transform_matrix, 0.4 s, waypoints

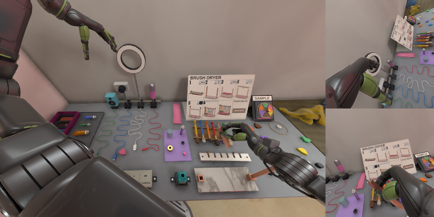R 460 -70 205, 7 75 -65, 98 5 17, 8, tips 15 35 124, 23 58 125, 6 58 125, -10 40 63, -21 38 54. L 378 487 474, 0 0 -100, -96 29 -1, 96, tips 15 12 123, 21 -106 124, 4 -106 125, -13 -107 122, -28 -104 102. Base. Head 29 46. Camera 92 41 638, 60 34 -72, 49 -87 0
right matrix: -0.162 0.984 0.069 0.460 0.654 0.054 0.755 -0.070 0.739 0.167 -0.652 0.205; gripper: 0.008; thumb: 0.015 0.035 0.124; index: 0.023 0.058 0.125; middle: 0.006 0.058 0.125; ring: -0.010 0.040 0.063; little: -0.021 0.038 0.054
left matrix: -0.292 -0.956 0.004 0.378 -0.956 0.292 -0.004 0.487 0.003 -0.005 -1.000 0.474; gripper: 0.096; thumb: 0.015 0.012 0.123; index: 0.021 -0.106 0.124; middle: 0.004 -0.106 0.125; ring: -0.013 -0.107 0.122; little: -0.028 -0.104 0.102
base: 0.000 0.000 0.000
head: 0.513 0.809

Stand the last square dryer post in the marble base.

right matrix: -0.343 0.904 -0.256 0.325 0.338 0.373 0.864 -0.051 0.876 0.210 -0.434 0.205; gripper: 0.000; thumb: 0.017 0.058 0.115; index: 0.022 0.047 0.121; middle: 0.005 0.047 0.120; little: -0.020 0.038 0.054
left matrix: -0.292 -0.956 0.004 0.378 -0.956 0.292 -0.004 0.487 0.002 -0.005 -1.000 0.474
